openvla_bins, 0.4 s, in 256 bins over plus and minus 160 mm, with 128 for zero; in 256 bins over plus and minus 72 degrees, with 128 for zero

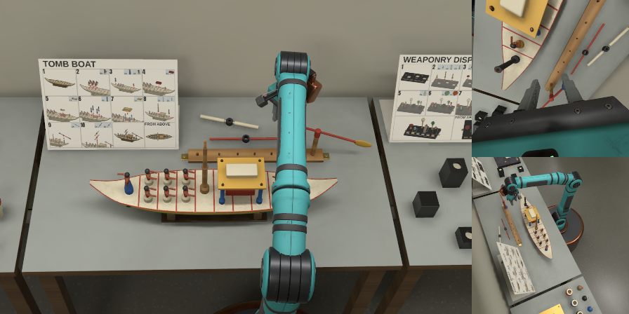R 135 -99 1864, -6 60 80, -66 -63 42, 44. Camera 1696, 5 -59 -81

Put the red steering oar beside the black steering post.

186 121 175 127 151 159 102
